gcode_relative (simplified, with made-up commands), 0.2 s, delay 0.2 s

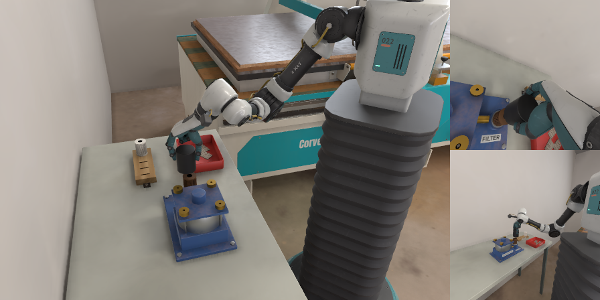R 411 -464 175, 0 0 -100, 37 -93 0, 50, tips 15 14 125, 24 79 125, 6 79 125, -10 43 55, -22 42 51. Base. Camera 1114 103 754, -72 -44 -53, -52 86 -1

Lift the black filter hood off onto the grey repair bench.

G91 G1 X-16.1 Y-23.7 Z-33.0 A0.0 B0.0 C0.0 S35.1
